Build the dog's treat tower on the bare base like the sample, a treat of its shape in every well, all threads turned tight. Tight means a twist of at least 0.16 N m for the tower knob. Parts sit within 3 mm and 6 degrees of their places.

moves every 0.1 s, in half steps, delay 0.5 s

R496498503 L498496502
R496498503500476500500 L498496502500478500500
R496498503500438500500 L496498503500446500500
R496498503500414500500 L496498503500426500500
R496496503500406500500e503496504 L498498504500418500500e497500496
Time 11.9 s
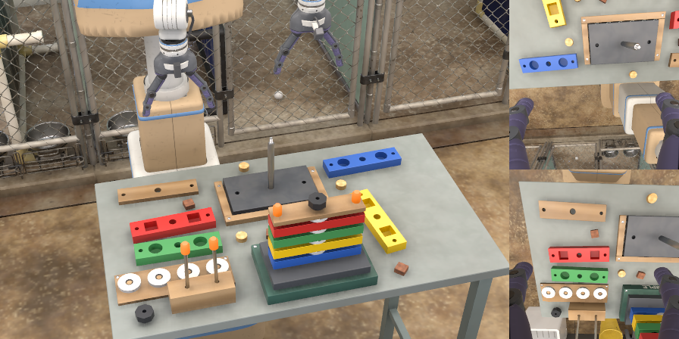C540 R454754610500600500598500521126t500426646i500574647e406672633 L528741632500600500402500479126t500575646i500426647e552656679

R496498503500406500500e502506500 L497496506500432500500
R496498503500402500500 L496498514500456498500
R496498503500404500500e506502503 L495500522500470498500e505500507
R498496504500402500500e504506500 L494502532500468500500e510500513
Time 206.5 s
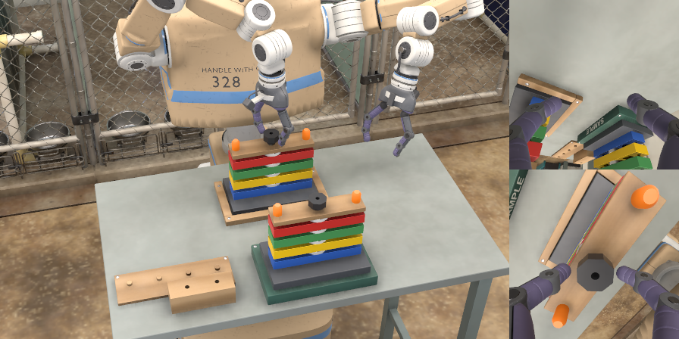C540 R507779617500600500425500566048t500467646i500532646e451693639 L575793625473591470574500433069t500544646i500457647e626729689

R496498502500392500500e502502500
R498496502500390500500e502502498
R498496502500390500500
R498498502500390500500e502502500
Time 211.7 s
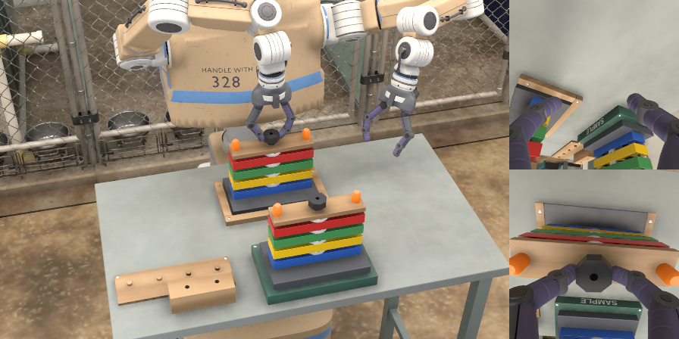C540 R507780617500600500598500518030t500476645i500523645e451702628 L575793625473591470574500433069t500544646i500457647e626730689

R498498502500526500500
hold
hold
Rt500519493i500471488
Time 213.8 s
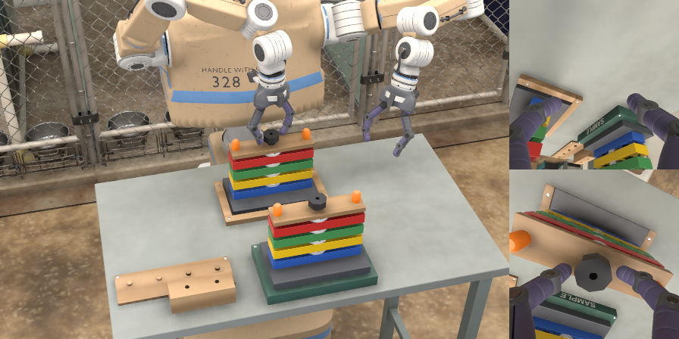C540 R507780617500600500578500563047t500468646i500532647e451696635 L575793625473591470574500433069t500544646i500457647e626729689

R498498502498390500500
R498498502500390500500e504502500
R498496502500392500500e502502496
R498496502500390500500e503504494
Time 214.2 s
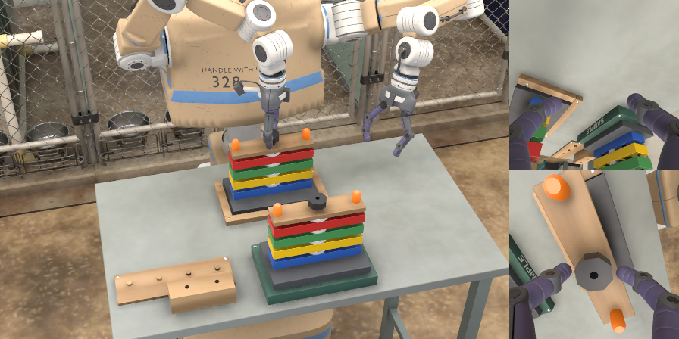C540 R507780617500600500510500600047t500468646i500532647e451694639 L575793625473591470574500433069t500544646i500457647e626729689

R496498502500388500500e502502498
R496498502500392500500e502502500
R496498502498390500500e502500500
R498498502498390500500e502502498
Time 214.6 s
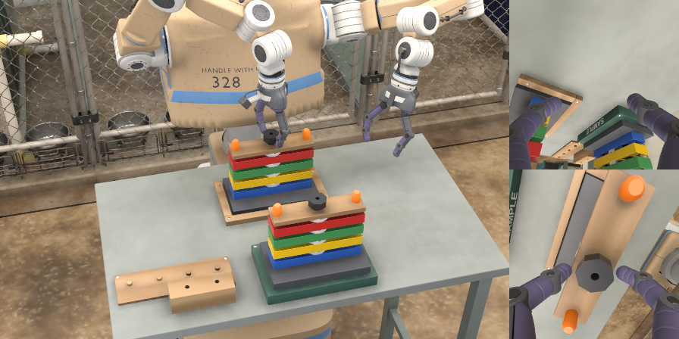C540 R507780617500600500437500578047t500468646i500532647e451694639 L575793625473591470574500433069t500544646i500457647e626730689

R498498502500390500500
R498498502500390500500e504502500
R498498502500390500500e502504496
R498498502500392500500e502504496
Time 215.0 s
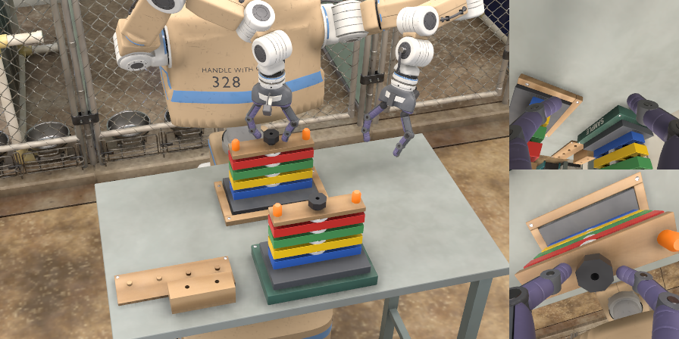C540 R507780617500600500400500510047t500468646i500532647e451694639 L575793625473591470574500433069t500544646i500457647e626729689

R498498502500388500500e502502498
R496496503500388500500
R498498504500392500500
R498498502500392500500
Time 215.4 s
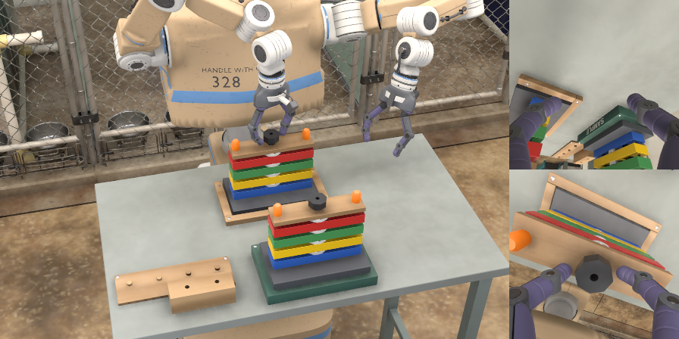C540 R507780617500600500423500436047t500468646i500532647e451693639 L575793625473591470574500433069t500544646i500457647e626729689

R498498502500400500500
R496496502500414500500
R496498502500432500500
R496498502500462500500
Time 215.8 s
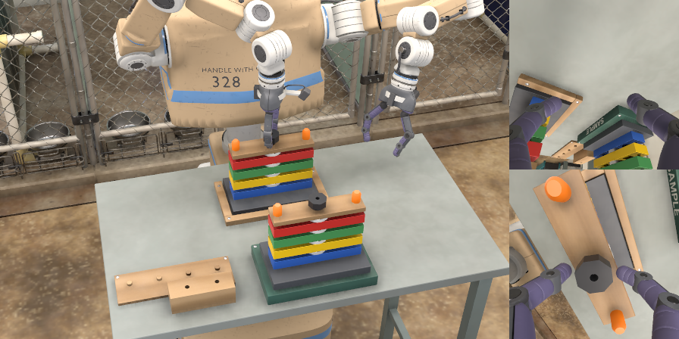C540 R507780617500600500490500400047t500468646i500532647e451693640 L575793625473591470574500433069t500544646i500457647e626729689

hold
R498498502
hold
Rt500506500i500495500
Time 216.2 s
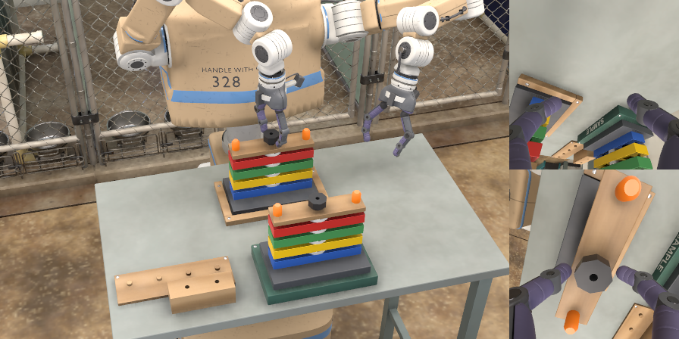C540 R507780617500600500558500419047t500468646i500532647e452692644 L575793625473591470574500433069t500544646i500457647e626729689

hold
Rt500506500i500495500
Rt500506500i500495500
Rt500501500i500495500
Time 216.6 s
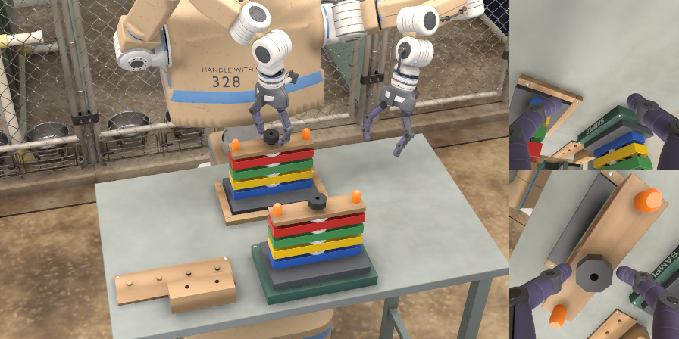C540 R507780617500600500571500430047t500468646i500532647e453691647 L575793625473591470574500433069t500544646i500457647e626729688

Rt500503499i500498499
Rt500511496i500486496
Rt500520493i500475491
Rt500525490i500467486
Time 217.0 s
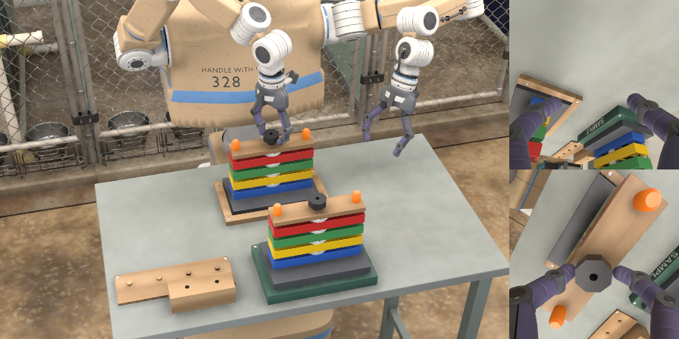C540 R507780617500600500571500429038t500473646i500527647e453691647 L575793625473591470574500433069t500544646i500457647e626729688

R498496502500500498500i500469486
Ri500469487
Rt500522492i500471488
R498496502500516500500t500521492i500472488
R498496502500556500500i500473489
R498496500500590500500t500520493
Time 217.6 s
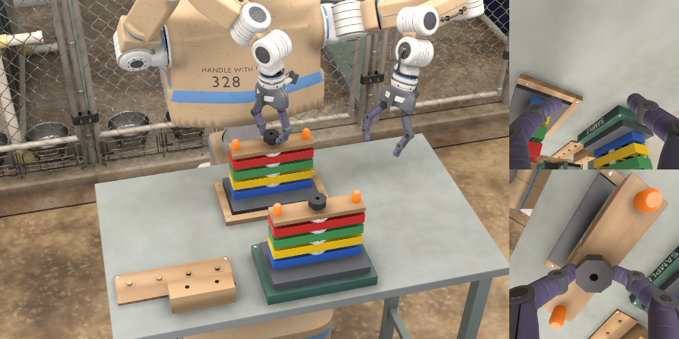C540 R507780617500600500571500429031t500476646i500523646e453691647 L575793625473591470574500433069t500544646i500457647e626729688

R498496502500606500500i500474490e492514465
R498496502500610500500e493518457
R498496502500610500500
R498498502500610500500t500519493i500475490
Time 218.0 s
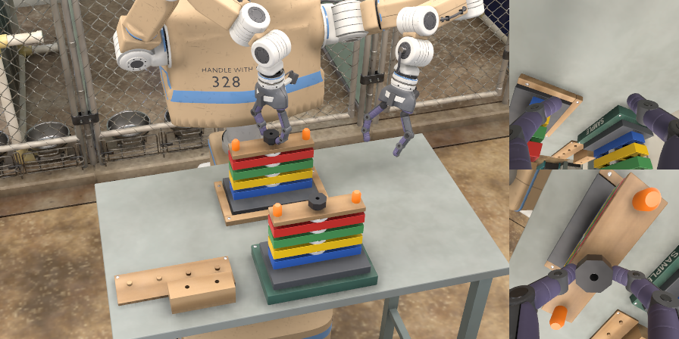C540 R507780617500600500568500427031t500476646i500523646e453691647 L574793625473591470574500433069t500544646i500457647e626729689

R498498502498608500500
R498496502500610500500t500518494i500476491
R498496502500608500500
R498498502500608500500
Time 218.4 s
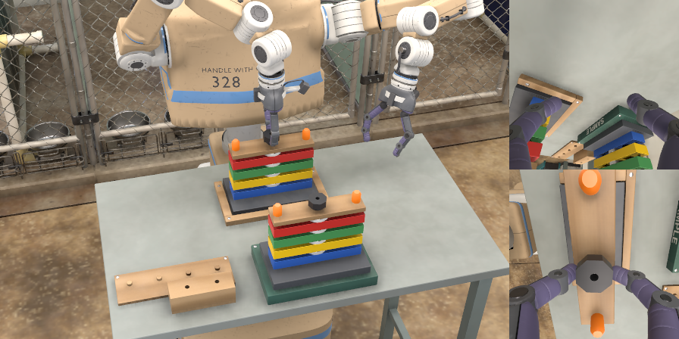C540 R507780617500600500504500400031t500476646i500523646e451693640 L574793625473591470574500433069t500544646i500457647e626730689

R498498502500610500500
R498498502500608500500
R498498502500606500500t500517494i500476491
R498498502500608500500i500477491
